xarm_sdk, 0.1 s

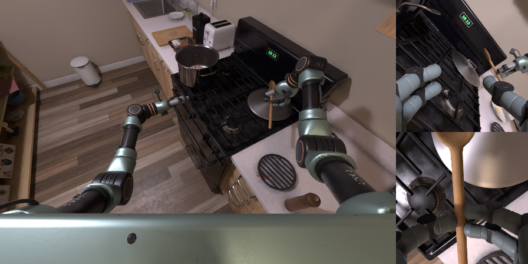R 646 -363 1095, 15 15 -98, -22 -96 -19, 5, tips 0 -13 129, 12 9 130, -12 9 131. L 661 66 1112, 50 -86 -10, -57 -41 71, 48, tips 0 33 145, 12 -32 146, -12 -32 147. Base. Head 0 57. Camera 124 -1 1649, 54 0 -84, 0 -100 0
right.set_servo_cartesian([646.4, -363.2, 1094.9, -169.2, -6.5, -14.3])
right.set_gripper_position(34)
right.move_thumb(0.0, -12.9, 129.5)
right.move_index(11.5, 9.2, 130.4)
right.move_middle(-11.5, 9.1, 130.6)
left.set_servo_cartesian([660.6, 66.2, 1111.7, 97.9, -44.0, 24.8])
left.set_gripper_position(323)
left.move_thumb(0.0, 33.1, 145.4)
left.move_index(11.5, -31.8, 146.5)
left.move_middle(-11.5, -31.9, 146.6)
base.move(0.0, 0.0, 0.0)
head.move(0.0, 57.2)

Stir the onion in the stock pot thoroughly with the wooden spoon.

right.set_servo_cartesian([676.6, -305.2, 1096.0, -165.0, -6.5, -25.9])
right.set_gripper_position(0)
right.move_thumb(0.0, -7.0, 126.1)
right.move_index(11.5, 4.7, 128.1)
right.move_middle(-11.5, 3.7, 127.9)
left.set_servo_cartesian([661.2, 66.8, 1110.4, 98.1, -43.9, 24.7])
left.set_gripper_position(321)
left.move_thumb(0.0, 33.2, 145.3)
left.move_index(11.5, -31.8, 146.4)
left.move_middle(-11.5, -32.2, 146.5)
base.move(0.0, -0.1, 0.0)
